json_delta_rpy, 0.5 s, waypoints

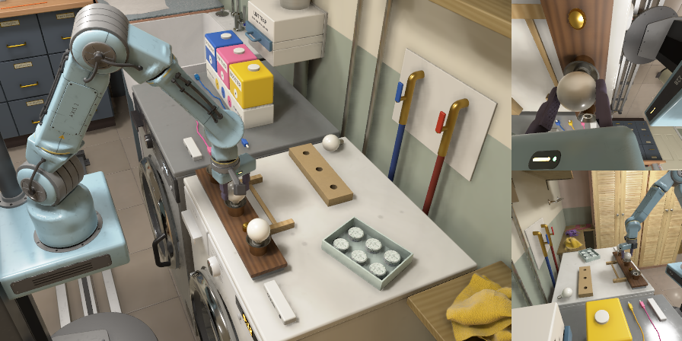R 439 -141 102, 0 0 -100, -98 -21 0, 52. Base. Camera 134 -1005 883, 32 72 -61, 91 -41 0

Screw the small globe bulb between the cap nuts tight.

{"arm": {"position": {"x": 9.7, "y": 26.4, "z": -5.4}, "rotation": {"roll": -0.5, "pitch": 0.3, "yaw": -64.1}, "grip": 0.65}, "base": {"forward": 0.0, "left": 0.2, "turn_left": 0.0}}
